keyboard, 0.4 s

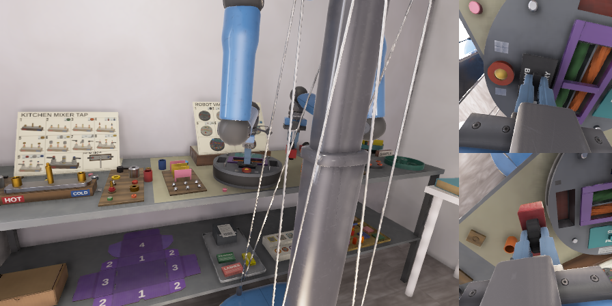R 299 254 1067, -2 100 2, -99 -2 10, 17. L 93 323 1015, 0 100 0, 11 0 99, 11. Base. Camera 422, 1 28 96, 100 -4 0

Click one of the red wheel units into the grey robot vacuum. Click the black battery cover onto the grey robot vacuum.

R> x10 L> f12 x11
